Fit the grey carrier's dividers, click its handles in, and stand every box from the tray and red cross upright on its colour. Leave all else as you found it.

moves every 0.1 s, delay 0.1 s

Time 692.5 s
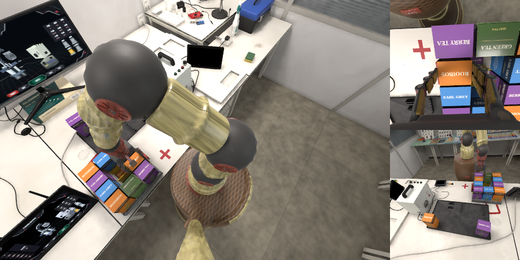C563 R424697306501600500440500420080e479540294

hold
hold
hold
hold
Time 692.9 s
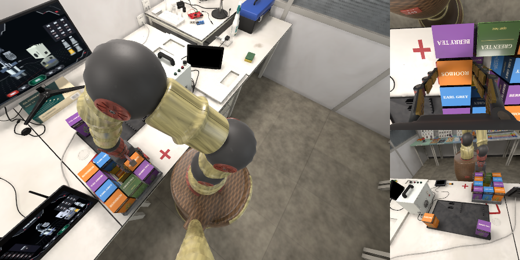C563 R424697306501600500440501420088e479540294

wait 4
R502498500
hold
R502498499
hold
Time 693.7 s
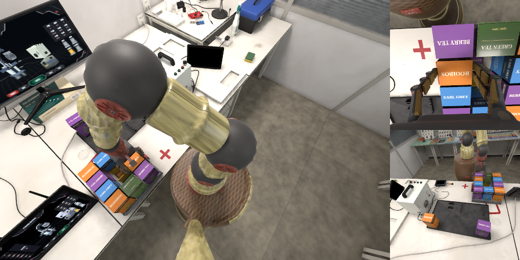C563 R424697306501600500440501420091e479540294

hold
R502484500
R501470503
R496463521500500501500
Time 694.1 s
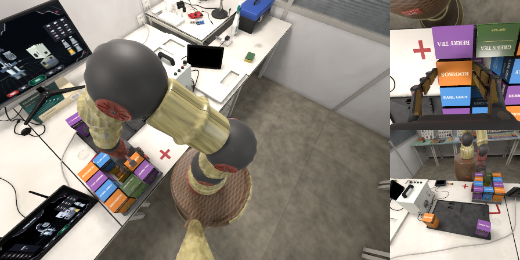C563 R425696306501600500440501420091e481539293

R491468541
R485478557
R483487564
R484492566
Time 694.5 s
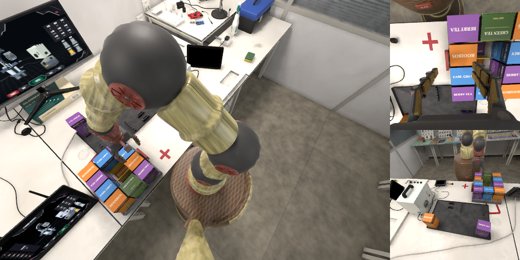C563 R420683320500600499440499420091e485536297

R484493566
R486495566
R485495567
R485495567
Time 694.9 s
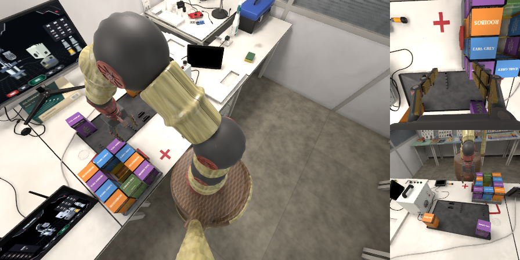C563 R414681345500600498440499420091e478539308

R484495567
R484496566
R484496566
R485496566
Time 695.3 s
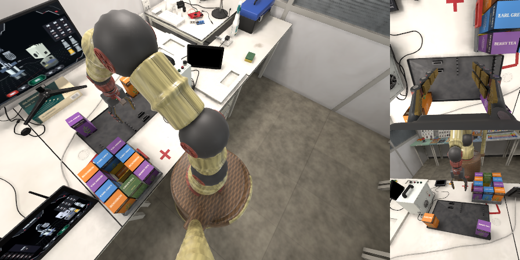C563 R406679375501600498440499420091e469547325

R485495567
R484495566
R484495566
R484496565
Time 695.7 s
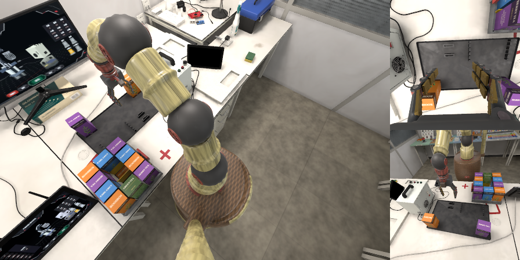C563 R399678401501600498440499420091e462558340

R484496565
R484497564
R485498563502500501500
R487500556
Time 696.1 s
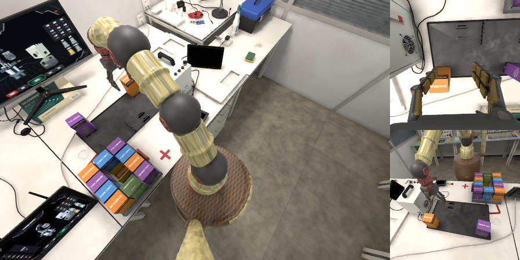C563 R393677424501600498440499420091e458570351

R488502549
R489506540
R493516527
R496522514
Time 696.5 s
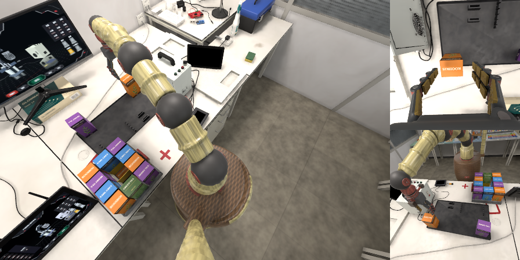C563 R387679447500600499440499420091e452596366

R499514504
R501503499
Re497518503
hold
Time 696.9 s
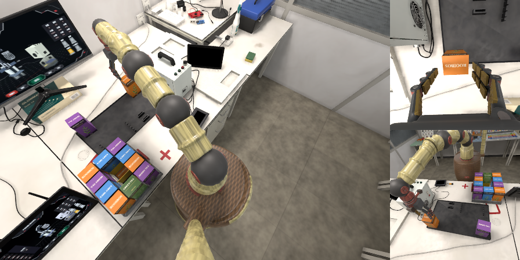C563 R386684449500600500440500420091e452599367

hold
hold
hold
hold
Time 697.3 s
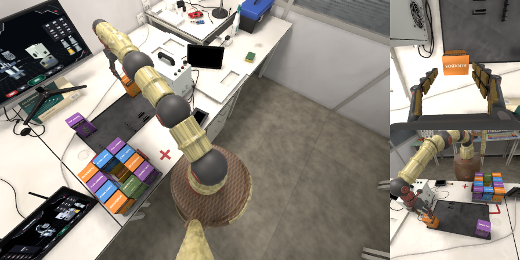C563 R386684450500600500440500420091e451600367

R501497496
R501497495
hold
hold
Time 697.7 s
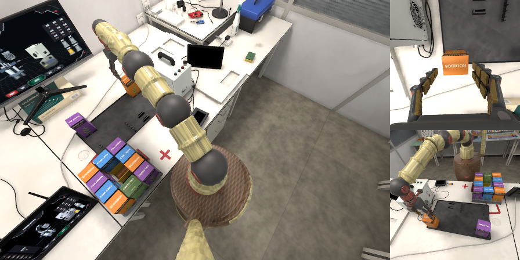C563 R386684449500600500440500420091e451599367

hold
R501509497
R501519497
R501526497
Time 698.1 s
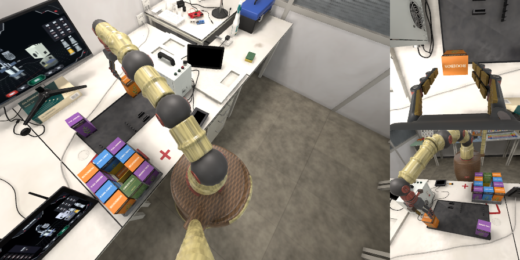C563 R386686449500600500440500420091e451601367

R500522498
R501512498
hold
hold
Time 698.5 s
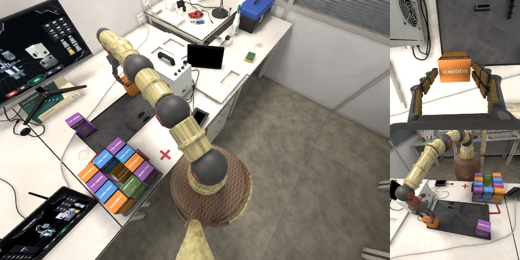C563 R386695449500600500440500420091e451603367

hold
R501498498500500500486
hold
hold
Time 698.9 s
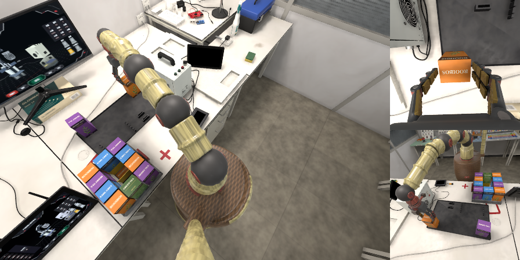C563 R386694449500600500440500420091e451603368

hold
R501498497
hold
hold
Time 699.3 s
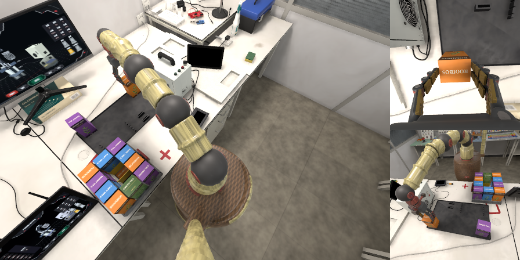C563 R386694449500600500440500420083e451603368

hold
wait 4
R501499498
hold
hold
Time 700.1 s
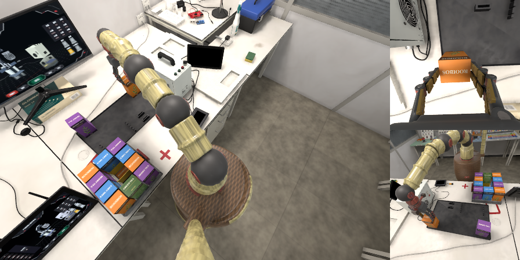C563 R386694449500600500440500420081e451604368

R501484498
R501469495
R502456482
R504456466
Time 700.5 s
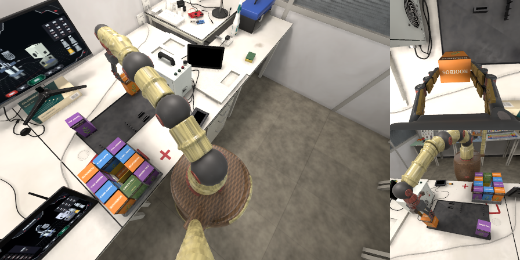C563 R386688448500600500440500420081e451600366

R504461452
R504470445
R504478440
R504479438
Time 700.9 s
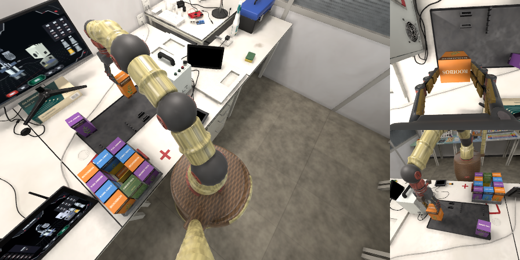C563 R388673426499600501440501420081e456572351

R505477436
R505476434
R505476434
R504477435
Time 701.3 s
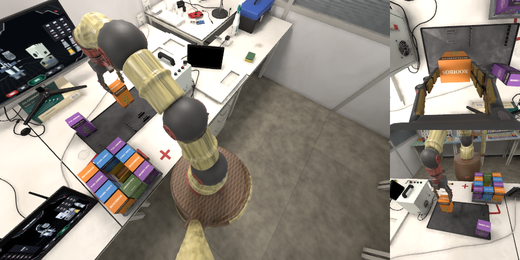C563 R390665400499600501440501420081e463555334

R504477435
R504477436
R505477435
R505477435
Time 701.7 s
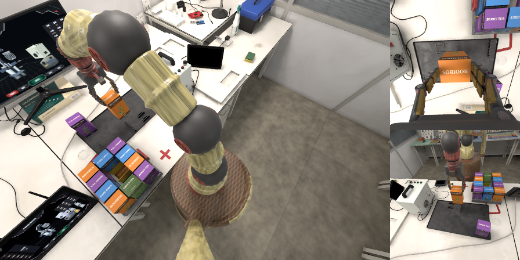C563 R392656374500600501440501420081e470543318

R505477436
R505477436
R504477436
R504477436
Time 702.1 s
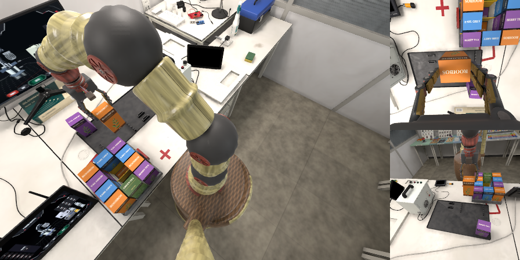C563 R393649351500600501440501420081e477537307

R505476436
R505476436498500500500
R505476436
R505477437
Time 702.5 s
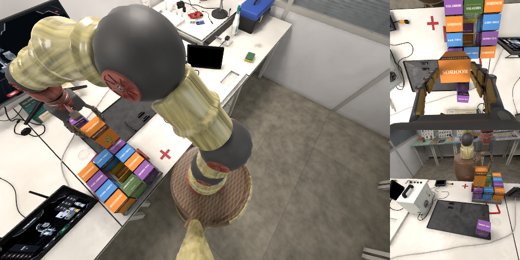C563 R395640326500600501440501420081e487531296

R504489440
R504509444
R503533459
R501552478
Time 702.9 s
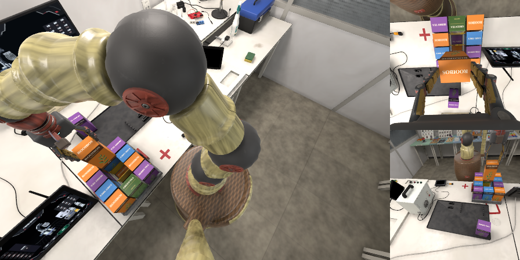C563 R397642301500600501440501420081e491530289

R501562493
R501564499
R501554501
R501541500
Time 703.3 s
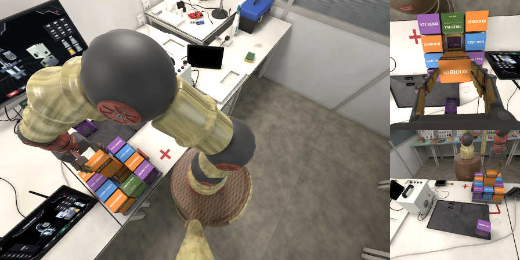C563 R398668299501600500440500420081e481536289

R501523500
R501509500
Re490499501
hold
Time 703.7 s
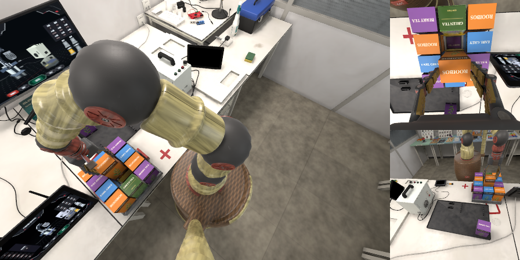C563 R397674299500600500440500420081e478537290

hold
hold
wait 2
R502498502
R502499503
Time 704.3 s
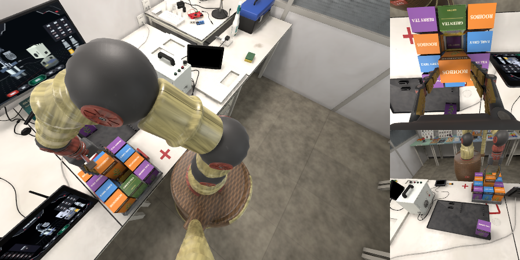C563 R397674299500600500440500420081e477537290

hold
hold
hold
R501503501
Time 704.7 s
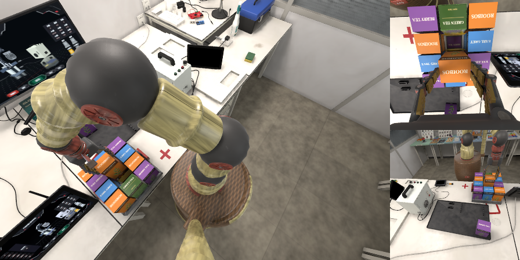C563 R397674299500600500440500420081e477537290

R501509501
R502510501
R501506501
R501504501
